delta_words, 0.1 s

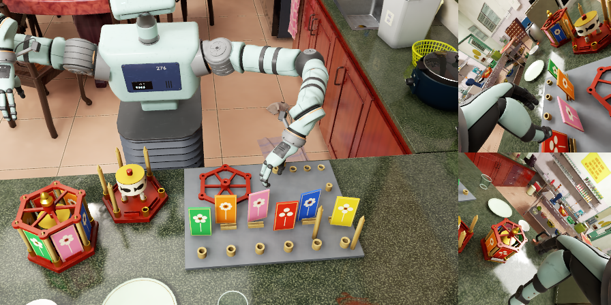R -574 682 919, 0 100 0, 8 0 -100, 81, tips 13 -10 103, 18 89 104, 3 90 105. L 120 830 795, -1 100 0, 72 1 70, 44, tips 13 -11 104, 18 -68 106, 4 -67 105. Base. Camera 1036, 0 68 73, 100 0 0

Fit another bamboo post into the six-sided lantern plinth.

R right 0 tipaway 0 L right 47 down 4 near 23 ccw 5 close 1t500500500i500500499m500500500 B500500500
